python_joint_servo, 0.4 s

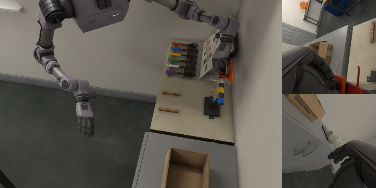R joints -30 15 125 155 42 -162, 368 -283 115, 34 -40 -85, 94 4 35, 96, tips 15 -12 123, 26 105 124, 5 106 125, -16 106 122, -40 102 103. L joints 11 57 103 85 -72 -78, 513 444 290, 44 10 -89, -17 98 2, 22, tips 15 -29 124, 22 -65 125, 5 -68 125, -11 -40 59, -27 -38 54. Torso joints 577. Base. Camera 1154 -419 1148, -60 35 -72, 51 86 -1
right.servo_j([-0.522, 0.264, 2.182, 2.705, 0.734, -2.824])
right.gripper.move(0.096)
right.move_thumb(0.015, -0.012, 0.123)
right.move_index(0.026, 0.105, 0.124)
right.move_middle(0.005, 0.106, 0.125)
right.move_ring(-0.016, 0.106, 0.122)
right.move_little(-0.040, 0.102, 0.103)
left.servo_j([0.187, 0.988, 1.802, 1.486, -1.263, -1.359])
left.gripper.move(0.022)
left.move_thumb(0.015, -0.029, 0.124)
left.move_index(0.022, -0.065, 0.125)
left.move_middle(0.005, -0.068, 0.125)
left.move_ring(-0.011, -0.040, 0.059)
left.move_little(-0.027, -0.038, 0.054)
torso.move(0.577)
base.move(0.000, 0.000, 0.000)

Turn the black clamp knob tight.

right.servo_j([-0.522, 0.264, 2.183, 2.705, 0.735, -2.825])
left.servo_j([0.407, 0.872, 1.557, 1.599, -1.649, -1.776])
left.gripper.move(0.008)
left.move_thumb(0.015, -0.036, 0.122)
left.move_index(0.022, -0.061, 0.124)
left.move_middle(0.005, -0.061, 0.123)
left.move_ring(-0.012, -0.041, 0.056)
left.move_little(-0.027, -0.039, 0.052)
